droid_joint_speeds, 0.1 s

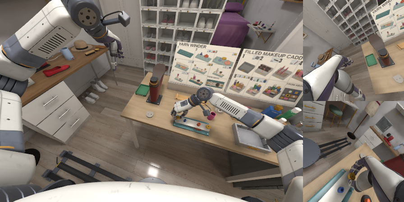R joints 56 46 -67 97 95 -66 -54, 496 -138 60, 0 -1 -100, -6 100 -1, 17, tips 15 30 124, 24 62 125, 6 62 125, -10 43 56, -22 42 51. L joints 96 45 -65 106 70 -97 54, 565 191 385, 0 0 -100, -100 0 0, 96, tips 15 12 123, 21 -106 124, 4 -106 125, -13 -107 122, -28 -104 102. Torso joints 681. Base. Camera 129 6 610, 67 5 -74, 7 -100 0

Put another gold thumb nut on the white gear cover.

[-0.02, -0.01, -0.01, -0.02, -0.01, 0.02, -0.02, 0.98, 0.000, 0.000, 0.000, 0.000, 0.000, 0.000, 0.000, 0.000, 0.000, 0.000, 0.000, 0.000, 0.000, 0.000, 0.000, 0.00, 0.00, 0.00, 0.00, 0.00, 0.00, 0.00, 0.00, 0.000, 0.000, 0.000, 0.000, 0.000, 0.000, 0.000, 0.000, 0.000, 0.000, 0.000, 0.000, 0.000, 0.000, 0.000, 0.000, 0.000, 0.000, 0.00]
